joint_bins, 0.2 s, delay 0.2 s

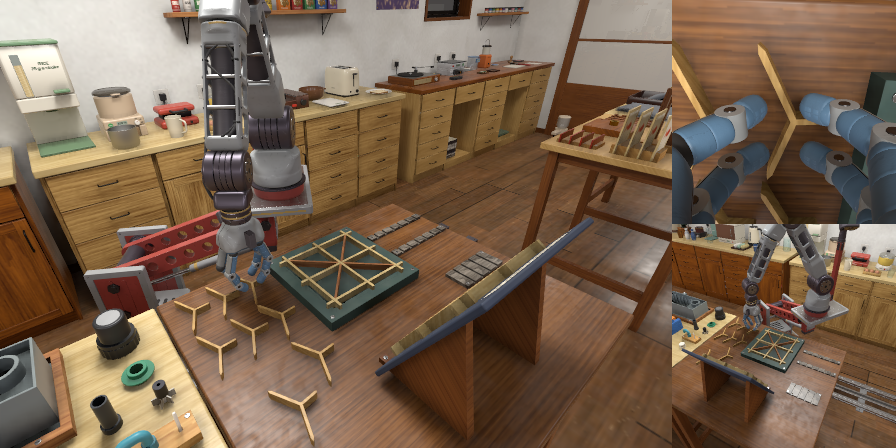R joints 99 27 127 0 26 -134, 230 -427 835, 0 0 -100, 82 58 0, 20, tips 19 -18 146, 18 18 147, -18 19 147, -18 -19 147. Torso joints 368. Base. Camera 356 -1079 1335, 10 86 -50, 99 -13 -2

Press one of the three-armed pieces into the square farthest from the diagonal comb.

128 129 128 128 127 128 10 128 131 129 128 124 128 128 125 128 128 132 128 128 128 128 128
